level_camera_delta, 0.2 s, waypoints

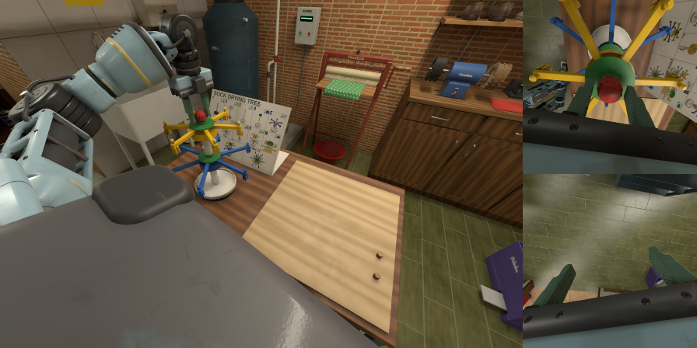R 518 227 -85, 0 100 1, 15 -1 99, 110. L -191 274 554, 1 100 -1, 64 0 77, 46. Base. Head 39 44. Camera 1425, 0 69 72, 100 0 0

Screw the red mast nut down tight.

R500500500 L500500500500449500500 B500500500 E500500
